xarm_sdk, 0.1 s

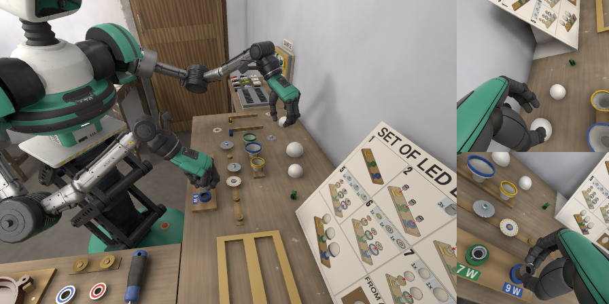R 504 6 865, 0 0 -100, 90 44 0, 14, tips 16 33 123, 23 62 125, 6 63 125, -10 43 56, -22 42 51. L 636 291 951, -1 1 -100, -93 37 1, 31, tips 15 -24 124, 24 -70 125, 6 -70 125, -10 -40 66, -22 -40 59. Base. Camera 797 -351 1297, -40 71 -58, 89 46 -6
right.set_servo_cartesian([504.0, 5.9, 864.7, -179.7, 0.0, 116.3])
right.set_gripper_position(128)
right.move_thumb(15.6, 33.0, 123.4)
right.move_index(23.3, 62.3, 124.7)
right.move_middle(6.3, 62.6, 124.6)
right.move_ring(-10.1, 43.0, 55.9)
right.move_little(-22.1, 42.0, 50.8)
left.set_servo_cartesian([636.5, 290.7, 950.6, 179.3, 0.3, -111.7])
left.set_gripper_position(275)
left.move_thumb(15.1, -23.9, 124.0)
left.move_index(23.6, -69.9, 124.7)
left.move_middle(5.9, -70.0, 125.0)
left.move_ring(-9.8, -40.2, 65.6)
left.move_little(-21.8, -39.6, 59.0)
base.move(0.0, 0.0, 0.0)

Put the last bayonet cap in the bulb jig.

right.set_servo_cartesian([504.1, 5.1, 864.3, -180.1, -0.3, 116.6])
right.set_gripper_position(0)
right.move_thumb(16.2, 43.4, 119.9)
right.move_index(22.4, 56.8, 123.0)
right.move_middle(6.1, 55.9, 121.9)
right.move_ring(-10.2, 43.3, 55.8)
right.move_little(-21.7, 42.1, 50.7)
left.set_gripper_position(276)
left.move_thumb(15.3, -24.0, 124.0)
left.move_index(23.6, -69.4, 124.7)
left.move_ring(-9.8, -40.3, 65.7)
left.move_little(-21.6, -39.6, 59.1)
